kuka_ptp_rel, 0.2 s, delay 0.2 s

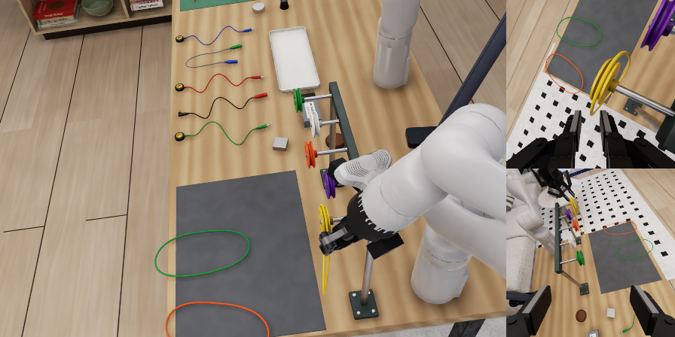R joints 0 7 -3 86 -48 92 79, 392 -85 1301, -11 74 -66, 97 -5 -23, 85. L joints 70 -62 31 127 38 84 16, 272 413 1134, 41 -18 -89, -80 -54 -26, 22. Camera 318 843 1836, 10 -64 -76, -99 -3 -11

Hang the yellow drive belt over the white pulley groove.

L: PTP_REL {A1 -0.12, A2 -0.40, A3 -0.14, A4 0.25, A5 0.11, A6 -0.25, A7 -0.04}
L: GRIP(0.0)
